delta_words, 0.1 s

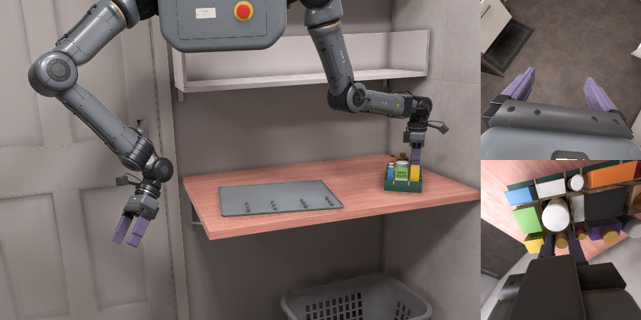R 620 446 1549, 0 100 0, 35 0 94, 29. L -322 483 1062, -37 74 -56, -62 26 74, 94. Base. Camera 536, -1 25 97, 100 4 0

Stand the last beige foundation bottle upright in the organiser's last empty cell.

R up 1 open 9 L right 0 B500500500
